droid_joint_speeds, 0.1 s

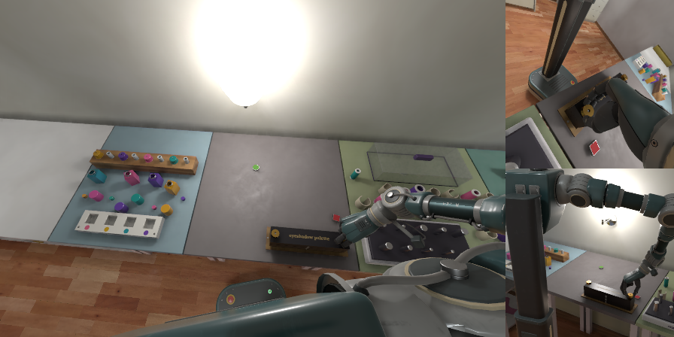R joints 34 81 -92 92 -50 45 52, 226 -363 86, -2 0 -100, -22 98 0, 18, tips 10 30 124, 23 61 124, 7 65 125, -10 43 56, -22 42 51. Torso joints 896. Base. Camera 118 -19 822, 52 -9 -85, -17 -99 0

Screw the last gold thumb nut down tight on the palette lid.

[-0.07, 0.04, 0.01, 0.02, 0.20, -0.16, 0.07, 0.97, 0.000, 0.000, 0.000, 0.000, 0.000, 0.000, 0.000, 0.000, 0.000, 0.000, 0.000, 0.000, 0.000, 0.000, 0.000, 0.000, 0.000, 0.000, 0.00]
